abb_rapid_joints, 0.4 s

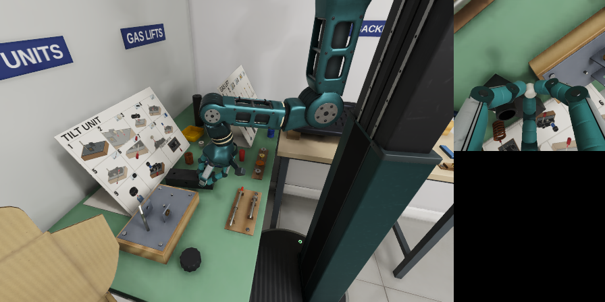R joints -10 -10 107 -5 -111 -10, 350 47 82, 42 12 -90, 84 32 43, 13, tips 0 -14 152, 14 8 152, -12 7 152. Torso joints 811. Base. Camera 197 517 529, 14 -81 -57, -99 -16 -1
MoveAbsJ [-10.5,-10.4,107.3,-4.6,-110.8,-10.2], vmax, fine, tool0;
g_MoveTo 12.8;
Set_thumb [0.0,-13.8,152.0];
Set_index [13.8,8.0,151.7];
Set_middle [-12.4,7.2,152.2];
Set_torso [811.2];
Set_base [0.0,0.0,0.0];

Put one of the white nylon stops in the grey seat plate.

MoveAbsJ [-17.2,-5.0,103.3,-17.7,-108.7,-35.6], vmax, fine, tool0;
g_MoveTo 0.0;
Set_thumb [0.0,-6.5,148.6];
Set_index [3.7,2.5,146.2];
Set_middle [-2.3,1.7,146.6];
Set_base [0.1,0.0,0.0];
